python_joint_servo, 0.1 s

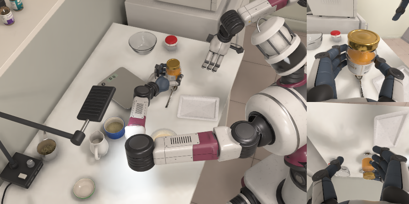R joints 159 14 73 103 109 66 131, 607 45 179, 27 16 -95, -67 74 -6, 72, tips 0 -46 145, 23 44 147, 0 44 146, -23 44 147. L joints 125 69 73 105 -12 -28 1, 697 192 108, 41 -87 -29, -91 -42 0, 61, tips 0 46 144, 23 -32 147, 0 -32 147, -23 -33 147. Torso joints 44. Camera -317 821 1379, 56 -29 -77, -53 -84 -7
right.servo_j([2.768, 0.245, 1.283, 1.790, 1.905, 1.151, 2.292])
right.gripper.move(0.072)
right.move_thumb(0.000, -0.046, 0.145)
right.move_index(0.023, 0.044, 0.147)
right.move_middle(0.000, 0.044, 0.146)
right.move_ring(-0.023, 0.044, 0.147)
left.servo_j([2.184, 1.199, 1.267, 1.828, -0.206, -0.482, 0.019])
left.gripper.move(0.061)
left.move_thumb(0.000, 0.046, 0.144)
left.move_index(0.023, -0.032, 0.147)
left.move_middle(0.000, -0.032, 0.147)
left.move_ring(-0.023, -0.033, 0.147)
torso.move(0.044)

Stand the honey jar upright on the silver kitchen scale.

right.servo_j([2.722, 0.383, 1.377, 1.980, 1.739, 1.182, 2.317])
right.move_index(0.023, 0.045, 0.147)
right.move_ring(-0.023, 0.045, 0.146)
left.servo_j([2.210, 1.231, 1.264, 1.753, -0.205, -0.499, 0.049])
left.gripper.move(0.046)
left.move_thumb(0.000, 0.008, 0.136)
left.move_index(0.023, -0.011, 0.141)
left.move_middle(0.000, -0.011, 0.141)
left.move_ring(-0.023, -0.011, 0.141)
